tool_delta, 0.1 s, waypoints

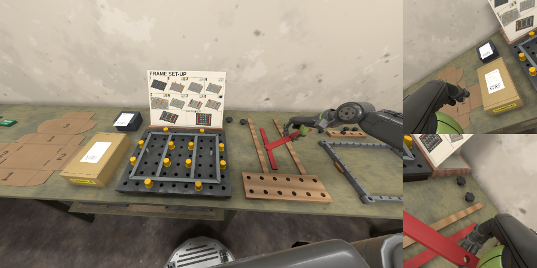R 398 434 419, -2 100 0, -41 -1 91, 19, tips 14 29 124, 24 63 126, 7 63 126, -10 43 56, -22 42 51. L -473 211 121, 0 100 0, 18 0 -98, 96, tips 15 12 123, 21 -106 124, 4 -106 125, -13 -107 122, -28 -104 102. Base. Head -10 45. Camera 1391, 0 71 71, 100 0 0

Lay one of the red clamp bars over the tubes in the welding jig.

R550520494500500490486t503525491i498487495m499489495r500499500l501500500 L500499500500500500500 B500500500 E500500
